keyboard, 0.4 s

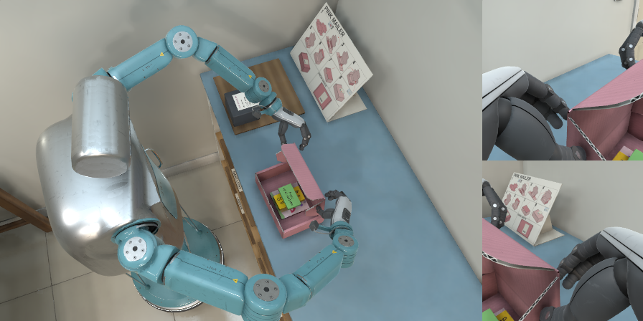R 213 1160 420, -38 78 50, 67 -14 73, 34, tips 13 22 124, 21 71 125, 4 71 125. L 132 1159 619, 9 78 -62, -99 14 3, 34, tips 14 -22 124, 21 -70 126, 4 -71 125. Base. Camera 1354, -4 90 44, 100 4 0

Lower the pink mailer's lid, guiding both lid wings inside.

R> a43 f25 s17 i6 l14 x1 thumb 1 1 0 L> a42 f25 s19 i6 l15 x1 thumb 1 0 0
